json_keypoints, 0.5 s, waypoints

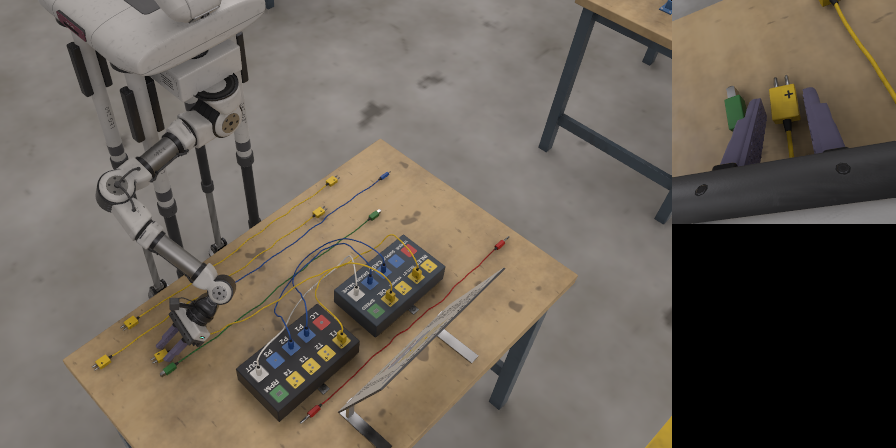R 562 -474 20, -14 -81 -58, -99 17 -1, 34. Base. Camera 1511 -815 1649, -45 45 -77, 70 71 1
{"arm": {"points": [578.7, -376.9, 89.5, 589.2, -478.2, 20.5, 535.7, -468.9, 20.1]}, "base": [0.0, 0.0, 0.000]}

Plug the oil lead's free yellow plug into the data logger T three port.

{"arm": {"points": [577.7, -384.2, 82.3, 588.4, -485.4, 13.2, 534.9, -476.2, 12.8]}, "base": [-0.1, -0.2, 0.000]}
